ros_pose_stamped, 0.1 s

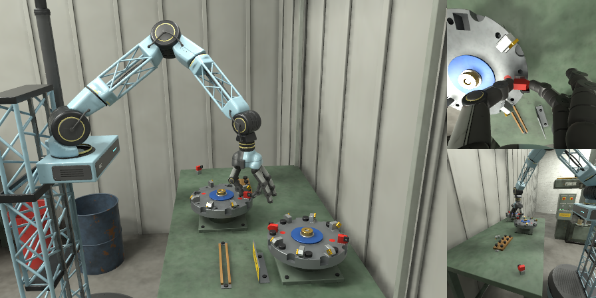R 726 -45 988, 1 0 -100, 94 -35 1, 26, tips 0 -26 175, 30 96 176, 0 24 177, -30 95 176. Base. Camera 631 -1371 1595, 0 95 -31, 100 -1 -3
pose: {position: {x: 0.7262, y: -0.0451, z: 0.9885}, orientation: {x: 0.822, y: 0.570, z: 0.003, w: 0.001}}
gripper: {position: 0.0263}
thumb: {thumb_x: 0.0000, thumb_y: -0.0255, thumb_z: 0.1750}
index: {index_x: 0.0303, index_y: 0.0959, index_z: 0.1760}
middle: {middle_x: 0.0000, middle_y: 0.0241, middle_z: 0.1772}
ring: {ring_x: -0.0303, ring_y: 0.0950, ring_z: 0.1763}
base: {forward: 0.0000, left: 0.0000, turn_left: 0.000}

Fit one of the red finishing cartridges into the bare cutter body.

pose: {position: {x: 0.7263, y: -0.0450, z: 0.9843}, orientation: {x: 0.822, y: 0.570, z: 0.003, w: 0.001}}
gripper: {position: 0.0115}
thumb: {thumb_x: 0.0000, thumb_y: -0.0038, thumb_z: 0.1670}
index: {index_x: 0.0303, index_y: 0.0955, index_z: 0.1762}
middle: {middle_x: 0.0000, middle_y: -0.0099, middle_z: 0.1618}
ring: {ring_x: -0.0303, ring_y: 0.0948, ring_z: 0.1765}
